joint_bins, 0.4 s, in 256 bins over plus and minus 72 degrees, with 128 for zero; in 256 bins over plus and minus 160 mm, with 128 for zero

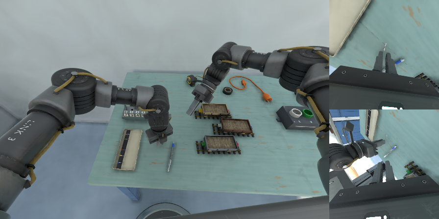R joints 88 30 -103 74 -69 50 -80, 510 -165 993, -46 58 -67, 41 -53 -74, 9. L joints 82 -5 -109 87 -72 -7 23, 446 -20 859, 0 0 -100, 36 -93 0, 9. Torso joints 794. Base. Head -6 50. Camera 127 -9 1486, 64 -7 -76, -11 -99 0

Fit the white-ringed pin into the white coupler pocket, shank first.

128 128 128 128 128 128 128 22 126 128 126 125 130 127 126 22 128 128 128 128 128 128
